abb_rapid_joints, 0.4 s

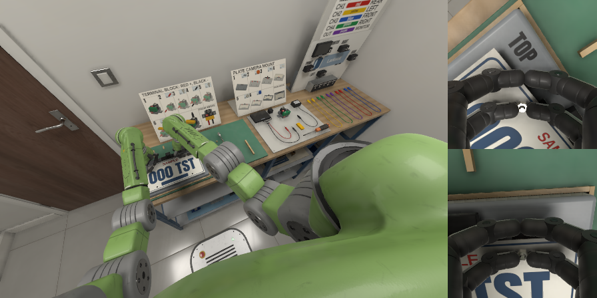R joints -20 22 61 1 27 -96 142, 602 -10 53, 8 0 -100, -3 -100 0, 0, tips 18 -8 130, 18 6 130, -18 11 129, -18 -11 129. L joints -3 17 32 56 41 -127 -170, 596 183 53, 5 6 -100, 79 -61 0, 0, tips 18 8 130, 18 -5 130, -18 -11 130, -18 12 130. Torso joints 785. Base. Camera 98 -28 760, 52 -22 -82, -39 -92 0
T_ROB_R: MoveAbsJ [-20.5,22.4,60.8,1.0,27.4,-95.8,141.5], vmax, fine, tool0;
T_ROB_R: g_MoveTo 0.0;
T_ROB_R: Set_thumb [18.2,-8.0,129.9];
T_ROB_R: Set_index [18.4,5.6,130.1];
T_ROB_R: Set_middle [-18.4,11.4,129.2];
T_ROB_R: Set_ring [-18.4,-10.7,129.5];
T_ROB_L: MoveAbsJ [-3.5,16.6,31.9,55.6,40.9,-126.6,-169.9], vmax, fine, tool0;
T_ROB_L: g_MoveTo 0.0;
T_ROB_L: Set_thumb [18.4,8.4,130.2];
T_ROB_L: Set_index [18.4,-5.1,130.2];
T_ROB_L: Set_middle [-18.4,-10.9,129.6];
T_ROB_L: Set_ring [-18.4,11.9,129.6];
Set_torso [784.6];
Set_base [0.0,0.0,0.0];

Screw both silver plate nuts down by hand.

T_ROB_R: MoveAbsJ [-20.6,22.0,61.4,1.2,27.1,-95.8,141.9], vmax, fine, tool0;
T_ROB_R: g_MoveTo 16.9;
T_ROB_R: Set_thumb [18.2,-17.0,130.9];
T_ROB_R: Set_index [18.4,16.6,130.1];
T_ROB_R: Set_middle [-18.4,16.4,130.3];
T_ROB_R: Set_ring [-18.4,-16.7,130.5];
T_ROB_L: MoveAbsJ [-3.5,16.0,32.6,56.1,41.1,-127.1,-169.3], vmax, fine, tool0;
T_ROB_L: g_MoveTo 16.6;
T_ROB_L: Set_thumb [18.4,16.4,130.2];
T_ROB_L: Set_index [18.4,-16.1,130.2];
T_ROB_L: Set_middle [-18.4,-15.9,130.6];
T_ROB_L: Set_ring [-18.4,15.9,130.6];
Set_base [0.1,0.0,0.0];
